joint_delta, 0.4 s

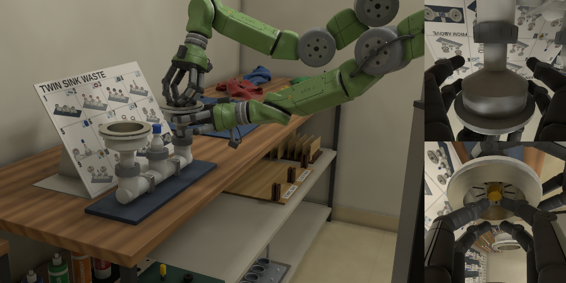R joints 30 -11 52 72 163 123 -11, 522 -332 201, 38 27 -88, -58 81 0, 13, tips 18 -14 146, 18 15 146, -18 14 146, -18 -14 146. L joints -60 13 36 14 55 32 -153, 505 -334 145, 80 -56 -21, 58 82 0, 82, tips 18 49 147, 18 -49 147, -18 -52 146, -18 52 147. Torso joints 824. Base. Camera 836 884 492, -30 -90 -31, -95 32 0

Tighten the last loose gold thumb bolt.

R498501488498508481502495t500503500i500496500m500497500r500503500 L500500500500500500500501t500500500i500500499m500542493r500458493 B500500500
